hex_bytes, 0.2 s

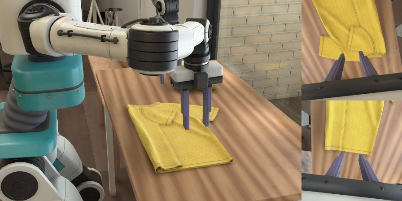R 123 503 922, 4 100 2, 97 -5 25, 46. L 66 503 1237, 4 100 0, -100 4 -4, 46. Base. Camera 638, 0 43 90, 100 0 0

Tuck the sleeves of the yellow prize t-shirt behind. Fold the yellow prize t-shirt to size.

80B90277686D7EC7FFA428576B17827AA808845A47800800800
